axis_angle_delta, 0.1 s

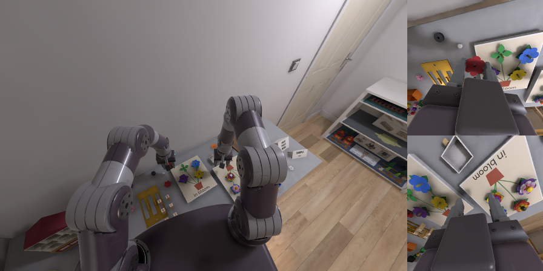R 391 -248 111, -1 0 -100, -28 -96 0, 58. L 471 46 106, 1 1 -100, -12 -99 -1, 42. Base. Head -17 50. Camera 17 -24 872, 61 -19 -77, -30 -96 0

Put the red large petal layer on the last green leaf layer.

right position: 0.0 0.0 0.0; rotation: -0.03 -1.00 0.06 0.1
left position: 1.3 -4.9 -0.1; rotation: -0.10 0.01 -0.99 4.8; gripper: 4.2
base: 0.0 0.0 0.0
head: 0.1 0.0
